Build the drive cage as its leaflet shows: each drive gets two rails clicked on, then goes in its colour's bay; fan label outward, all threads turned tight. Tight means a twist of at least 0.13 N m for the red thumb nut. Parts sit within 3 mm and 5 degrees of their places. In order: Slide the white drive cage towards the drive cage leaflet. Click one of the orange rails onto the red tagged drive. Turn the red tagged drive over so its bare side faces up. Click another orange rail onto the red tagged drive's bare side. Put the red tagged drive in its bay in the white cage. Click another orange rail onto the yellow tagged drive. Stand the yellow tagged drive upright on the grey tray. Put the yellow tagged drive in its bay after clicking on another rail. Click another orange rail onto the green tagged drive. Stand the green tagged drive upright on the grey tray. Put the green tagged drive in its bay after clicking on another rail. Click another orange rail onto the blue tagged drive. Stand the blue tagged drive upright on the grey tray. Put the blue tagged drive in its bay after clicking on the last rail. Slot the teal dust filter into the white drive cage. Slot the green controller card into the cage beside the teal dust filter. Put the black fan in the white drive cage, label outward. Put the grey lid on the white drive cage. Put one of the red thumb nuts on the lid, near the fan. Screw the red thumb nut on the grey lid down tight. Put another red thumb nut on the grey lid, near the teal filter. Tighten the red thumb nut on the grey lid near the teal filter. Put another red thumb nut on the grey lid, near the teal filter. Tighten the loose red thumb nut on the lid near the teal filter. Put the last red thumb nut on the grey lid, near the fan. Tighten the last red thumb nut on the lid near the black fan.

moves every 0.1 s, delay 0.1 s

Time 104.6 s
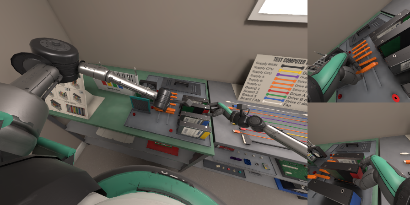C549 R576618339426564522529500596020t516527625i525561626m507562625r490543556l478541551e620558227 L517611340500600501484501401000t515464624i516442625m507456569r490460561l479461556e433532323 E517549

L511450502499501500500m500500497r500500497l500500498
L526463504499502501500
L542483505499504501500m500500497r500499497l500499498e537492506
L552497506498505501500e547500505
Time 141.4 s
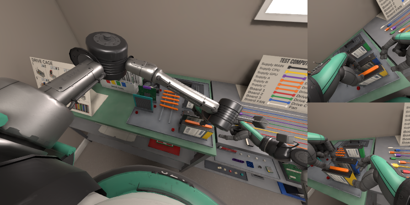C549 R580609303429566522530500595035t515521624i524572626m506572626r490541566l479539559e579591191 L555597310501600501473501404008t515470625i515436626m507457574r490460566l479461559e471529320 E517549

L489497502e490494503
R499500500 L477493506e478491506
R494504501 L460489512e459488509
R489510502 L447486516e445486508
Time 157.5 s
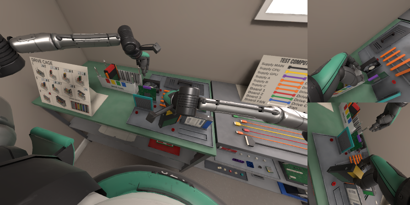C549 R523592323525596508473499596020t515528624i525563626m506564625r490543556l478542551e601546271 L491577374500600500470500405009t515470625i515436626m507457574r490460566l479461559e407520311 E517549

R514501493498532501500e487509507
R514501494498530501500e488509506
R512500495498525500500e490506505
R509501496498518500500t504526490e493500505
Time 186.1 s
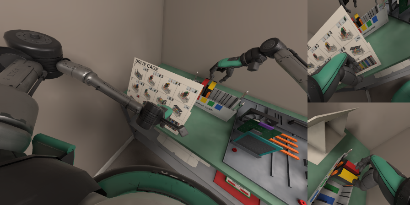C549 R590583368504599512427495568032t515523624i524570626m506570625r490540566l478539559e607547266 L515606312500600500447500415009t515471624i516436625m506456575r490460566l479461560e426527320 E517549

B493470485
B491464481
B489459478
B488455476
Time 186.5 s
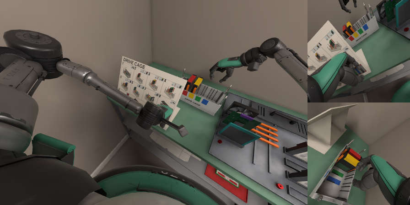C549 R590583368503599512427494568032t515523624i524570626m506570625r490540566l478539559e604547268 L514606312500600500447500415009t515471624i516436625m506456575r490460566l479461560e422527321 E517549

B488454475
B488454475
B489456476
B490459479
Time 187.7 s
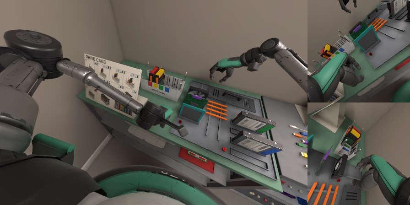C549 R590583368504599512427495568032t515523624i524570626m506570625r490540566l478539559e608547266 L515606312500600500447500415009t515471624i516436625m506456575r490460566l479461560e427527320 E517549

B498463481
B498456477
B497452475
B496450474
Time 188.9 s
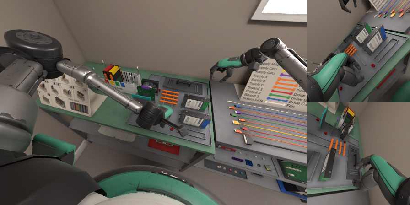C549 R589583369503599512427494568032t515523624i524570626m506570625r490540566l478539559e605547267 L514606312499600500447500415009t515471624i516436625m506456575r490460566l479461560e424527321 E517549

hold
hold
hold
hold
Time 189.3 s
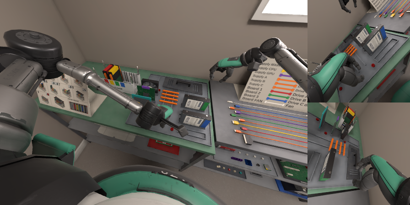C549 R590583368503599512427494568032t515523624i524570626m506570625r490540566l478539559e607547266 L515606312500600500447500415009t515471624i516436625m506456575r490460566l479461560e426527320 E517549

hold
hold
hold
R502501496499504504500t500498500i500502499m500502500 L502498509500499500500
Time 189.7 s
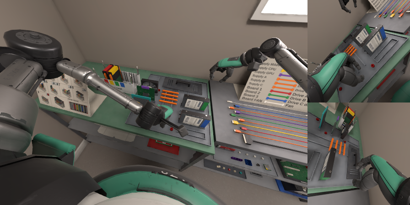C549 R590583369503599512427494568032t515523624i524570626m506570625r490540566l478539559e606547266 L514606312500600500447500415009t515471624i516436625m506456575r490460566l479461560e426527321 E517549

R507502492497509509500 L505496520500497500500
R512504487495515514500 L508493532500495500500
R514504484494519517500 L510491542500494500500e504492501
R516505482493520519500 L511491547500493500500e507492502
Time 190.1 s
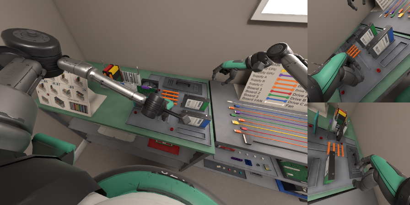C549 R593584364489599507441488580035t515522624i524572625m506572625r490540566l478539559e609549262 L517604323499600500452500412009t515471624i516436625m506456575r490460566l479461560e426526321 E517549

R515505482493520519500 L511490547500493499500e508495502
R514505482493520519500 L510491547500493499500e510495503
R514507481493521519500e513508471 L510492547501493500500e514497504
R515507481493521519500 L510494547501493500500e517501504
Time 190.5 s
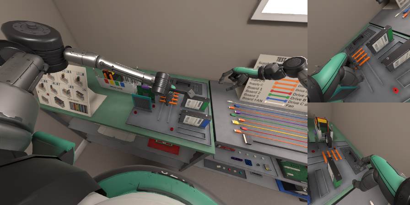C549 R598586356463593505472484595036t515521624i524572625m506572625r490540566l478539559e615552250 L522599343500600499461499408009t515471624i516436625m506456575r490460566l479461560e430522322 E517549

R515503482494520519500 L511498546501493499500e519502504
R514509481493520519500 L508518537500494500500e519511504
R512509482493520519500 L505532528501496500500e518519503
R503518484494519518500 L502543516e515523502
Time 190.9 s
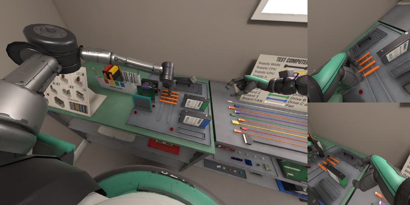C549 R604588348441579512507490599036t515521624i524572625m506572625r490540566l478539559e620555237 L527603361500600499470499405009t515471624i516436625m506456575r490460566l479461560e437525323 E517549

R492530488494517516500 L500547505501499500500e511524500
R480537497496511511500 L500539500e508521499
R472538504499505505500 L500527499e506514499
R473534506 L499516499e504507500
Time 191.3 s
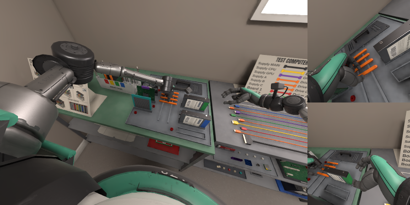C549 R598602346429567521528500596036t515521624i524572625m506572625r490540566l478539559e620557229 L527621364500600500471500404009t515471624i516436625m506456575r490460566l479461560e443535324 E517549

R481523505500500500500 Le501502500
R490511503
hold
hold
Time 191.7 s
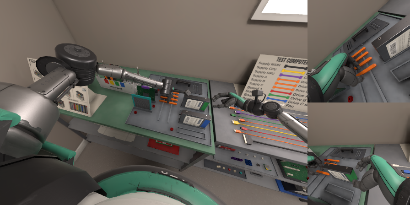C549 R592610347429567522529500596036t515521624i524572625m506572625r490540566l478539559e617563231 L527623364500600500471500404009t515471624i516436625m506456575r490460566l479461560e444536323 E517549

hold
hold
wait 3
R501500499
hold
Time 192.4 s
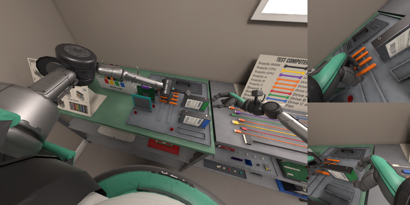C549 R592610348429567522529500596036t515521624i524572625m506572625r490540566l478539559e617563231 L527623364500600500471500404009t515471624i516436625m506456575r490460566l479461560e444536324 E517549

hold
hold
L500506503
L499513505
L499514504
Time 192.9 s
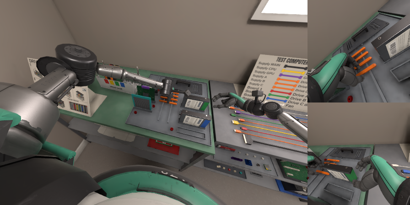C549 R592610347429567522529500596036t515521624i524572625m506572625r490540566l478539559e617563231 L527624365500600500471500404009t515471624i516436625m506456575r490460566l479461560e444537324 E517549

L499511502
L499506500
Lt500497500i500502500
Lt500494500i500504500
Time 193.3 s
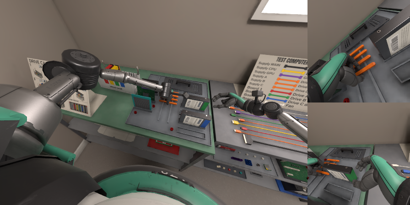C549 R592610347429567522529500596036t515521624i524572625m506572625r490540566l478539559e617563231 L527629365500600500471500404009t515471624i516436625m506456575r490460566l479461560e446540323 E517549

hold
Lt500495500i500504500
Lt500495500i500504500
L500500500t500499500i500501500
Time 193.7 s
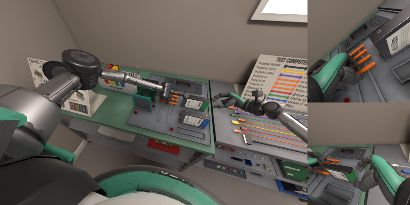C549 R592610347429567522529500596036t515521624i524572625m506572625r490540566l478539559e617563231 L527629365500600500471500404002t515465625i516440625m506456575r490460566l479461560e445540323 E517549

L500499500t501495498i501504498m500500499l500500499
L500491500t501491497i501508497m500500497r500500497l500500498
L500481500t501488496i502511496l501500497
R500499500 L500471500m500500497e494482502
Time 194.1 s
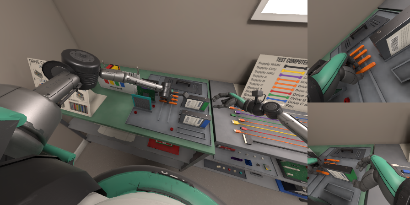C549 R592610347429567522529500596036t515521624i524572625m506572625r490540566l478539559e617563231 L527628365500600500471500404000t515464624i516441625m506456574r490460565l479461559e445539323 E517549

L498462500m500500497r500500497l501499497e492478502
L498454501m500500497e487475500
L499450501m500500497r500500497l500500498e487474499
L507450500m500500497r500500497l500500498e498477500
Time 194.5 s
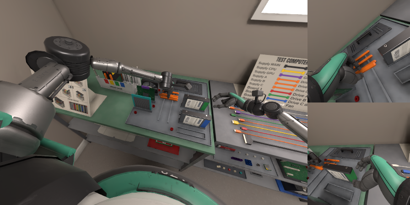C549 R592610347429567522529500596036t515521624i524572625m506572625r490540566l478539559e617563231 L526612366500600500471500404000t515464624i516441625m506456570r491460561l479460555e441531324 E517549

L517457498e507481500
L534474496m500500497r499499497l500499498e525490501
L547491495e541499501
L552504493m500500497l500499498e549507499
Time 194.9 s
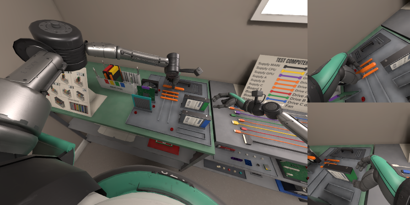C549 R592610348429567522529500596036t515521624i524572625m506572625r490540566l478539559e617563231 L534595365500600500471500404000t515464624i516441625m506456567r490460558l479460553e445523324 E517549

L553505494e550509495
L551508492m500499498r500499499l500499499e549510491
L548511491
L537512492
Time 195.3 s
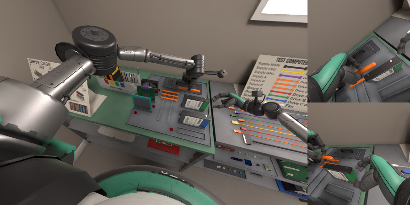C549 R592610347429567522529500596036t515521624i524572625m506572625r490540566l478539559e617563231 L556597361499600499471499404000t515464624i516441625m506456564r490459557l478459551e467527322 E517549

L526511493
L513507496
hold
hold
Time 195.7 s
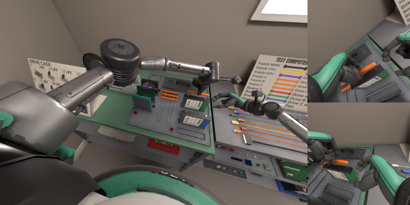C549 R592610347429567522529500596036t515521624i524572625m506572625r490540566l478539559e617563231 L568601358499600500471499404000t515464624i516441625m506455563r490458556l478458551e479532317 E517549

hold
hold
hold
L499503497500498499500e497507501
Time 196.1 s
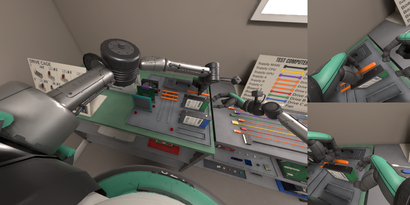C549 R592610347429567522529500596036t515521624i524572625m506572625r490540566l478539559e617563231 L568601358500600500471500404000t515464624i516441625m506455563r490458556l478458551e479532317 E517549

L497506495500497499500e495511501
L497507495500497500500e498510500
L498506496500498500500e499508500
L499506497500499500500
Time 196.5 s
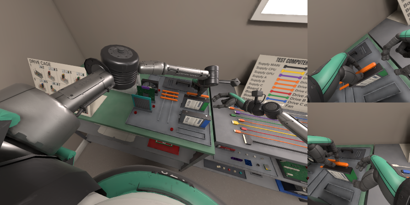C549 R592610347429567522529500596036t515521624i524572625m506572625r490540566l478539559e617563231 L568604357501600500475500403000t515464624i516441625m506455563r490458556l478458551e478535317 E517549

L500504499t502489497m500500499r500499499
hold
hold
hold
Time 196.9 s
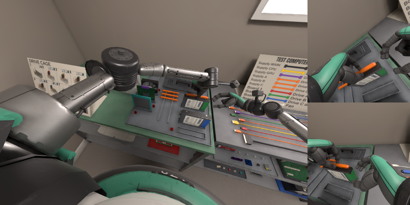C549 R592610347429567522529500596036t515521624i524572625m506572625r490540566l478539559e617563231 L567605356501600500475500403000t515464624i516441625m507455563r490457556l478458551e478536317 E517549

Lt502492497i501508498
Lt500497499i500503499
L500500500500501500500t500501500i500499500
Lt500501500
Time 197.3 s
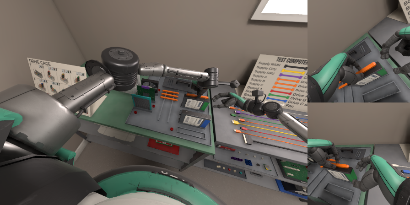C549 R592610347429567522529500596036t515521624i524572625m506572625r490540566l478539559e617563231 L567605356501600500475500403002t515464624i516441625m507455562r490457556l478458551e478536317 E517549

L500499500500499500500t500502500i500498500
L499494499t500502500i500498500
L499489499t500499500i500502500m500502512r500502511l501503509
L500491499500501500500t500499500i500504500
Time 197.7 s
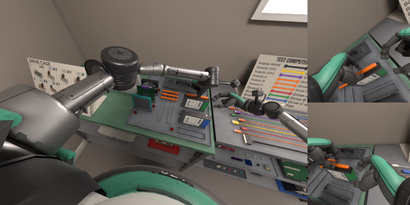C549 R592610347429567522529500596036t515521624i524572625m506572625r490540566l478539559e617563231 L567604356501600500476500403005t515466625i516439625m507455562r490457556l478458551e477536317 E517549

hold
Li500504500
L499500500500499500500i500504500
Li500504500
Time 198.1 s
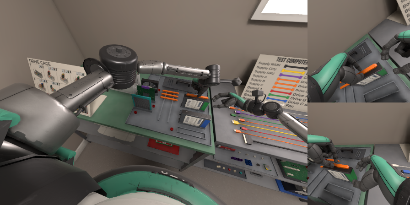C549 R592610347429567522529500596036t515521624i524572625m506572625r490540566l478539559e617563231 L567602356501600500475500403000t515466625i516443625m507457574r490459566l479461560e477535318 E517549

L500501500i501505500
L500503500t500497500i500502500
L500506500t501492498i501505498m500500499r500500499l500500499
L500508500t500495500i500502500m500499500
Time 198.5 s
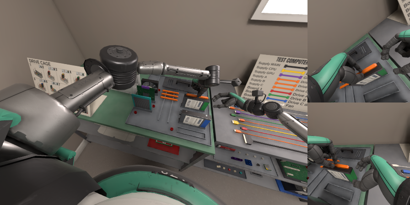C549 R592610347429567522529500596036t515521624i524572625m506572625r490540566l478539559e617563231 L567602356501600500476500403000t515465625i517448626m507457574r490459566l479461560e477535318 E517549

L500509500t500495500i500499500
L499512498i500498500
L499514498t500498499i500501500
L500517499t500494497i501506498m500500499r500500499
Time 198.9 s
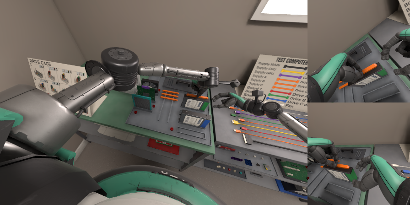C549 R592610348429567522529500596036t515521624i524572625m506572625r490540566l478539559e618563231 L568604357501600501476501403000t515460625i517448625m507456574r490459565l479461559e478537318 E517549

L500518499t501491496i502510496m500500497r500500497l501500498
L499518498t501488496i502510496
L499516497m500500497
L500507497t500493497i500504498m500500499
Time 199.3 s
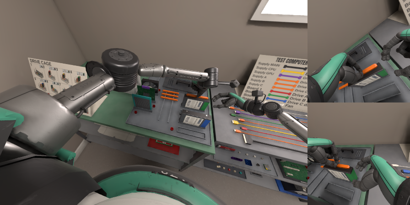C549 R592610348429567522529500596036t515521624i524572625m506572625r490540566l478539559e618563232 L568604357502600502476502403000t515461624i517450625m507456572r490459563l479461558e478537318 E517549

L500496498t500503500i499494500m500500502r500500502l500500501
L500485499t500510500i498488500m500500503l500500502
L500477499t500510501i498488501m500500503
L499483498r500500502
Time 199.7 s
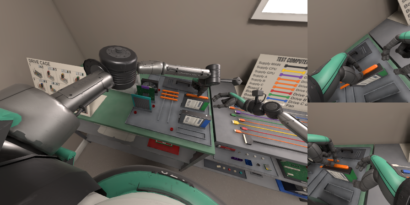C549 R592610347429567521529500596036t515521624i524572625m506572625r490540566l478539559e617562230 L567600356501600500476500403001t515465624i516442625m507456573r490460564l479461559e476535317 E517549

hold
Li500499500
hold
hold
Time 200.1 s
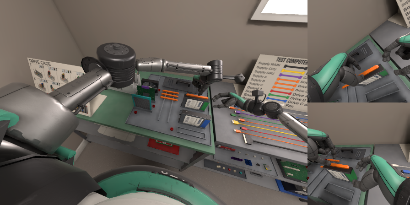C549 R592610347429567522529500596036t515521624i524572625m506572625r490540566l478539559e617563231 L567597356501600500476500403009t515470624i515437626m507456574r490460566l479461559e476534318 E517549

hold
L490497502
R499500500 L479493506
R494503503 L462489511
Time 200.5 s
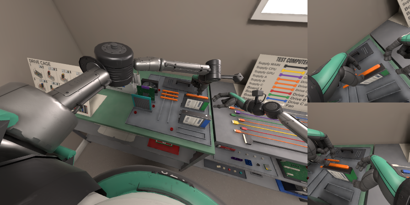C549 R592610347429567522529500596036t515521624i524572625m506572625r490540566l478539559e617563231 L564597357500600500476500403009t515470624i515437626m507456574r490460566l479461559e474534319 E517549

R489507507 L449486514
R485511509 L441484516e443487509
R484512509 L440484516e443486504
R486511506 L443485514e445489499
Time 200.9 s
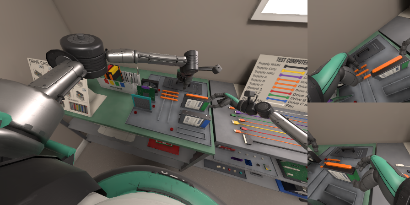C549 R587614350429567521529500596036t515521624i524572625m506572625r490540566l478539559e616565233 L543591363501600501476501403009t515470624i515437626m507456574r490460566l479461559e455530324 E517549

R489510504 L446486512499501501500e448493495
R491508503 L449487510e453492492
R492508502 L450488510500501500500e456492489
R495505501 L451488510500501500500
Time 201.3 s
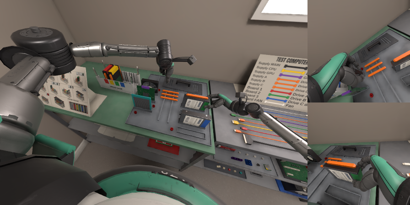C549 R582618352429567521529500596036t515521624i524572625m506572625r490540566l478539559e613567236 L520585369501600500475501403009t515470624i515437626m507456574r490460566l479461559e432526322 E517549

Rt500503500i499498500m500497500 L451488509499501501500
R499500499500501500500t500505500i499496500m500495500 L451488508499502501500
R500499500499501500500 L453488509
Rt500504500i500496500m500495500 L463491507500501500500
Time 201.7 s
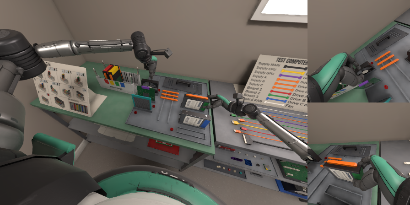C549 R581619353429567522530500596030t515525624i523570625m506569625r490540566l478539559e613568237 L498580373500600500472500404009t515470624i515437626m507456574r490460566l479461559e414525316 E517549

R501500500501500500500t500503500i500496500m500495500 L474494505
Rt500503500m500495500 L487497503
R500499500t500499500i500496500m500501500 L497498501
R497491500t499500500i500501500m500499499 L500499500
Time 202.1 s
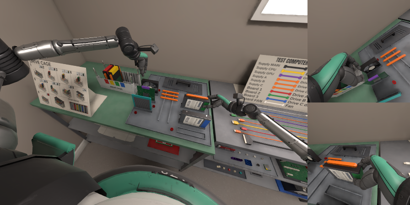C549 R582619353429567522530500595024t515527624i523566625m507566626r490540566l478539559e613568237 L489578375501600500472500404009t515470624i515437626m507456574r490460566l479461559e406525310 E517549

R494481501t500508498i500498499m500495498r500500499
R490474503t501516496i499494498m499491497r500500497l501501498
R486471504t502520494i499491498m499489496
R481471505499499499500r500500497l501501497
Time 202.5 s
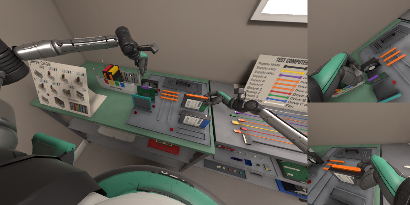C549 R578611354429567522530500595022t514528624i523565625m506565625r490540564l479539558e614565237 L489577375500600500472500404009t515470624i515437626m507456574r490460566l479461559e405525310 E517549

R479472506499499497500t504519494i499492498m500489496r500500497
R478477506498500492500l500500498
R478482506496500486500r500500497l500500498e500487518
R479485506495500483500l500500498e497489522
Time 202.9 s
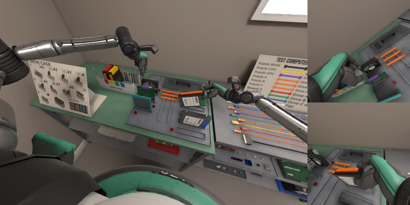C549 R569601356435574519529500596021t514528624i523564625m506564625r491540561l479540555e616561240 L489577375500600500472500404009t515470624i515437626m507456574r490460566l479461559e405525310 E517549

R479488506495500482500r500500497l500501498e493493524 Le500496500
R479491506495500482500e489496526
R479493506495500482500r499501498l500501498e486496527
R481493505495500482500e485494528
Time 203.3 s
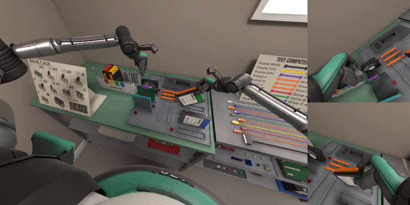C549 R561597359457590513529500596021t514528624i523564625m507564625r491540558l479541553e613557251 L489577375500600500472500404009t515470624i515437626m507456574r490460566l479461559e405523310 E517549

R482492505495500482500e484492528
R481490506495500482500i499492497r500501499l500501499e481490530
R478487507495500483500
R468488508497500487500
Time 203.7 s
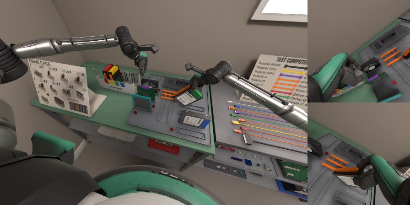C549 R554595361480598506530500596021t515528624i523565625m507564625r490541557l478541552e605554263 L489577375500600500472500404009t515470624i515437626m507456574r490460566l479461559e405523310 E517549

R459491509498499491500m499490496r500502499
R455493507498499492500
R456494501498500493500
R463496485499500496500e481497512
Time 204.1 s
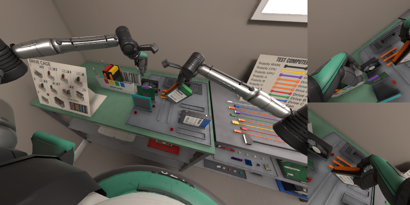C549 R537592365497600501529500596021t515528624i523565625m506564625r490543556l478542551e592551277 L489577375500600500472500404009t515470624i515437626m507456574r490460566l479461559e405523310 E517549

R472496470500500498500e496500502
R478497461e502504497
R481498458e504506496
R482498458e503506496
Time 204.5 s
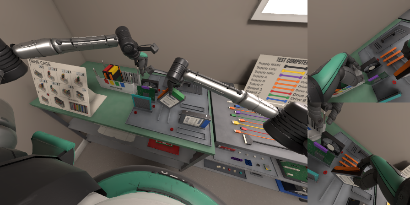C549 R524592352500600501529499596021t516528624i523565625m506564625r490543556l478542551e587552279 L489577375500600500472500404009t515470624i515437626m507456574r490460566l479461559e405523310 E517549

R482499459e501506497
R484498466e499505498
R488499474e499504499
R493498485t500519494
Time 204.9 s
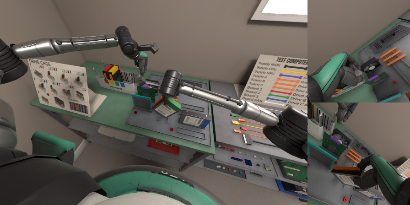C549 R517592337500600501529499596021t516528624i523565625m506564625r490543556l478542551e588555278 L489577375500600500472500404009t515470624i515437626m507456574r490460566l479461559e406523310 E517549

hold
hold
hold
hold
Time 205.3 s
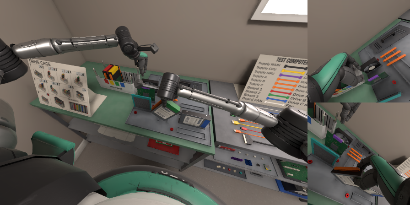C549 R516592334500600500529500596021t515528624i523565625m506564625r490543556l478542551e587555278 L489577375500600500472500404009t515470624i515437626m507456574r490460566l479461559e405523310 E517549

hold
hold
hold
R502498492
